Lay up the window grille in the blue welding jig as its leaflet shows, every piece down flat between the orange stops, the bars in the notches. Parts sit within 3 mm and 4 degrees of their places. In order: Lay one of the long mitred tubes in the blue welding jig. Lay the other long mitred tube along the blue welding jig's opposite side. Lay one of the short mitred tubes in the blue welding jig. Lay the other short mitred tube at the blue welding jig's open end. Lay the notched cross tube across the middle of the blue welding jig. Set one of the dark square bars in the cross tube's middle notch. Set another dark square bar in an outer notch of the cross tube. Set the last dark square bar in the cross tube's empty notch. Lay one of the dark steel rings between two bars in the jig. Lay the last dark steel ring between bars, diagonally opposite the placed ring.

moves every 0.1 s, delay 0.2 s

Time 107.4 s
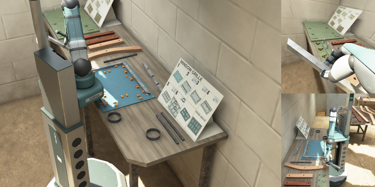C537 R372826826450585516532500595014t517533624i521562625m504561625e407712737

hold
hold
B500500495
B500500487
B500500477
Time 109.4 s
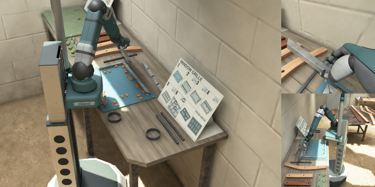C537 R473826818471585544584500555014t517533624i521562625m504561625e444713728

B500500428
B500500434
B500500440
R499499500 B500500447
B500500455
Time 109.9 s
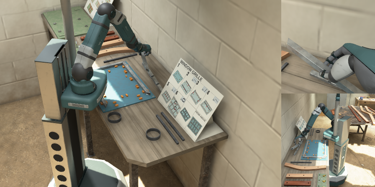C537 R508826796484585550595500531014t517533624i521562625m504561625e457713717

B500500463
B500500472
B500500482
R499499500 B500500491
R499499501
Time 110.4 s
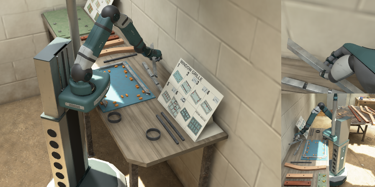C537 R524826781491585552599500517014t517533624i521562625m504561625e463713709

hold
hold
hold
B498500498
B493500494
B487500489
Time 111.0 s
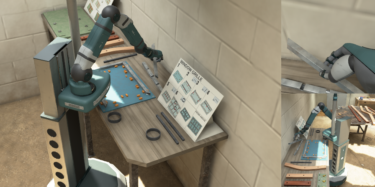C537 R525826781491585552599500516014t517533624i521562625m504561625e464713708

B480500484
B474500479
B468501474
R500499499 B462501468
B457501465
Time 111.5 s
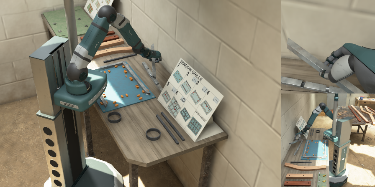C537 R522826778493585552599501512014t517533624i521562625m504561625e458713709

B452502462
B447502457
B442502454
B438503451
B435503447
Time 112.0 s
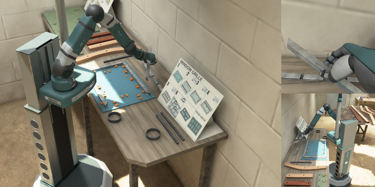C537 R514826772500585552600500498014t517533624i521562625m504561625e440713712

R500499499 B432504446
B430504444
B427504442
B426504442
B425504441
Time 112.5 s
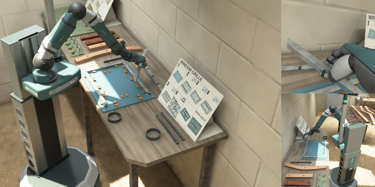C537 R500826765511585551598500479014t517533624i521562625m504561625e416713720

B425504440
B425505440
B426505440
B426504443
B429504446
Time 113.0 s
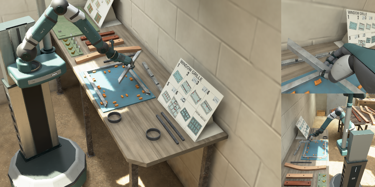C537 R482826761522585548591500458014t517533624i521562625m504561625e390713736

B431504445
B435504447
B437503451
B441503454
B445503457
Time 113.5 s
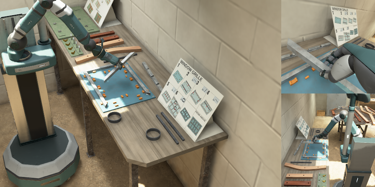C537 R465826761531585542580500440014t517533624i521562625m504561625e370713756

B450503461
B455502466
B461502470
R500499500 B466502474
B472501479
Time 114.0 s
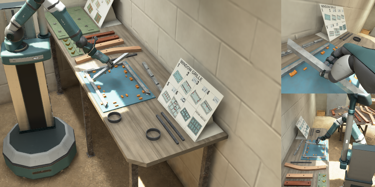C537 R452826764538585536569500428014t517533624i521562625m504561625e358713774

B478501486
R500500501 B485501490
R500500500 B491501494
hold
hold
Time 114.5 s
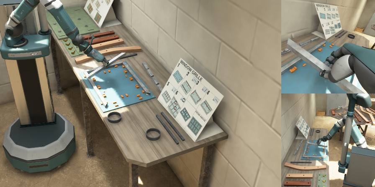C537 R447826766540585533563500423014t517533624i521562625m504561625e353713783

hold
R504499491500501500500 B500500500
R510500482499502500500
R517501473499503499500
R521501465499504499500
